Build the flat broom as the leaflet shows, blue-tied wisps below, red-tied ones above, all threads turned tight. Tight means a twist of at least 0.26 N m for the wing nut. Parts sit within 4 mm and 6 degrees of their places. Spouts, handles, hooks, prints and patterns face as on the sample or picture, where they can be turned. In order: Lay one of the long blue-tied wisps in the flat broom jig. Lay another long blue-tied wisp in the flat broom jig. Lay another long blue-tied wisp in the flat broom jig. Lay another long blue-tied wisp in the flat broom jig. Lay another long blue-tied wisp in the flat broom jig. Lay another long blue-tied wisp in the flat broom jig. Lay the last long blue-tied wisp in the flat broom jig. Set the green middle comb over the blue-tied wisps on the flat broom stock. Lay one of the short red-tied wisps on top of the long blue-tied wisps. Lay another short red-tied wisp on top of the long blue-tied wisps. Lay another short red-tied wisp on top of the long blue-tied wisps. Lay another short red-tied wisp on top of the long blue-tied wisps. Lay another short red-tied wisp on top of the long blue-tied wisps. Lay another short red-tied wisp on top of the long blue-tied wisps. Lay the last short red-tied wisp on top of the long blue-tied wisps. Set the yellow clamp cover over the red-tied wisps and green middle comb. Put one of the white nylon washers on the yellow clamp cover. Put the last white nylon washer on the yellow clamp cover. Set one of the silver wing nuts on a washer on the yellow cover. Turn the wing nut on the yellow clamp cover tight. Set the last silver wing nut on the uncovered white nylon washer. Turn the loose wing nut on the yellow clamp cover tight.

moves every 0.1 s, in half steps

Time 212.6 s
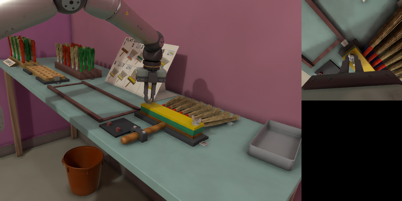C520 R502575462500600500600500507015e446486398

R500500500500602500500
R500500500500602500500
R500500500500602500500e490490514
R500500500500602500500
R500500500500602500500
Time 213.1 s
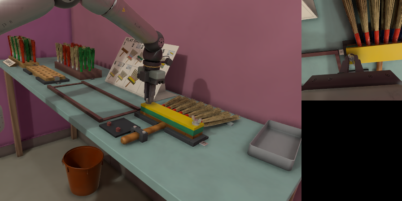C520 R502575462500600500560500420015e442483403

R500500500500602500500
R500500500500602500500
R500500500500602500500
R500500500500602500500
R500500500500602500500
